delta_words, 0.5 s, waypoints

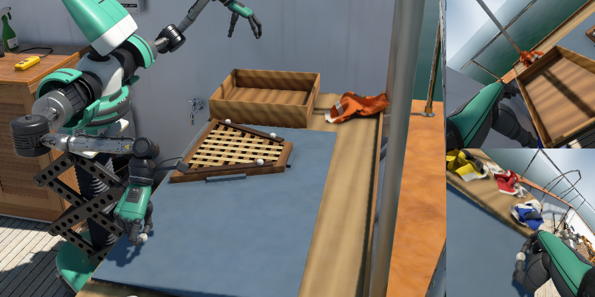R -240 772 972, 0 100 -1, -32 -1 -95, 6, tips 18 34 106, 18 64 107, 7 45 65, -10 42 57, -22 41 52. L 50 576 2001, 0 100 0, -95 0 32, 96, tips 15 12 123, 21 -106 124, 4 -106 125, -12 -107 122, -28 -104 102. Base. Camera 1677, -3 48 88, 100 6 0

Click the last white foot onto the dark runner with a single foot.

R right 37 away 116 tipaway 0 close 6t500503499i500498499m500500500r500500500l501499501 L right 0 B500500500
